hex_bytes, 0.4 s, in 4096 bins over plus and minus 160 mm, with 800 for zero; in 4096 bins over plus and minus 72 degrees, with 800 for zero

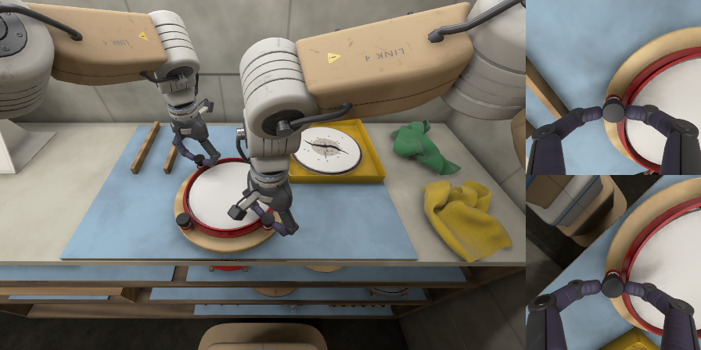R 11 418 236, 0 100 0, -72 0 70, 26, tips 0 -23 130, 0 20 131. L -165 419 409, 0 100 0, 90 0 -44, 26, tips 0 22 129, 0 -21 131. Base. Head 0 49. Camera 484, 0 75 66, 100 0 0

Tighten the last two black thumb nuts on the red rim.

8097FD8077FB805289C2680081180080080E8008058098057FC800292C25800800800800800800800800800800800
